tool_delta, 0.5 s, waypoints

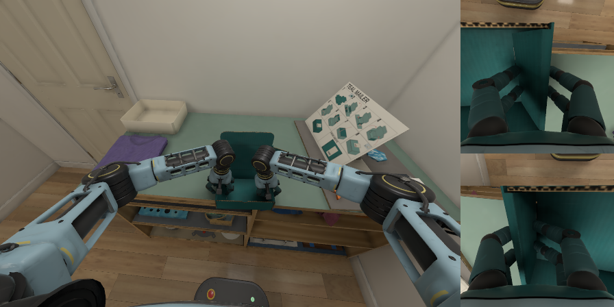R 158 591 331, 22 98 -1, -98 22 3, 3, tips 19 -20 130, 19 -1 126, -19 -1 127, -19 -20 130. L -47 580 344, -11 99 0, -99 -11 4, 38, tips 19 21 131, 19 -33 132, -19 -32 131, -19 20 131. Base. Camera 616, 0 73 69, 100 0 0

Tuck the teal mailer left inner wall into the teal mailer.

R500500511499501500497t500514496i500487493m500483490r500522492 L499505504494500500493t500492500i500500500m500501500r500491500 B500500500
